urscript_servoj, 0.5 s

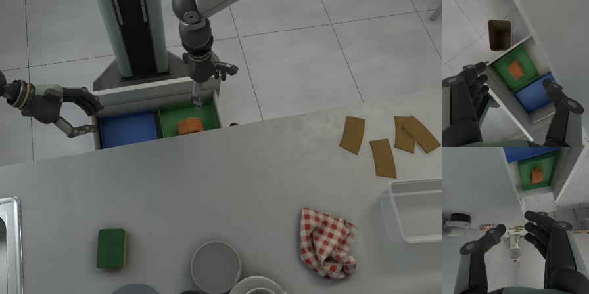R joints 81 65 -81 119 -51 16 -22, 493 -124 965, 12 70 -70, -99 16 0, 32, tips 0 -26 145, 23 24 147, 0 24 147, -23 24 147. L joints 114 32 -122 132 -72 -3 -31, 413 187 878, 12 14 -98, 80 -59 1, 98, tips 0 59 145, 23 -57 147, 0 -57 147, -23 -57 147. Torso joints 685. Base. Camera 927 49 1786, -34 14 -93, 21 98 7
servoj([1.4219, 1.1368, -1.4215, 2.0845, -0.8889, 0.2813, -0.3757]) # right
rq_move(189) # right
set_thumb([0.000, -0.026, 0.145]) # right
set_index([0.023, 0.024, 0.147]) # right
set_middle([0.000, 0.024, 0.147]) # right
set_ring([-0.023, 0.024, 0.147]) # right
servoj([1.9837, 0.5567, -2.1218, 2.2999, -1.2551, -0.0570, -0.5452]) # left
rq_move(57) # left
set_thumb([0.000, 0.059, 0.145]) # left
set_index([0.023, -0.057, 0.147]) # left
set_middle([0.000, -0.057, 0.147]) # left
set_ring([-0.023, -0.057, 0.147]) # left
set_torso([0.685])
set_base([0.000, 0.000, 0.0000])

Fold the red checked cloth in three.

servoj([1.4201, 1.1366, -1.4227, 2.0833, -0.8872, 0.2799, -0.3781]) # right
rq_move(190) # right
set_index([0.023, 0.025, 0.147]) # right
set_middle([0.000, 0.025, 0.147]) # right
servoj([2.0512, 0.5432, -2.1410, 2.3245, -1.2679, -0.0443, -0.6560]) # left
rq_move(52) # left
set_middle([0.000, -0.058, 0.147]) # left
set_ring([-0.023, -0.057, 0.146]) # left
set_torso([0.686])
set_base([0.000, 0.000, 0.0002])
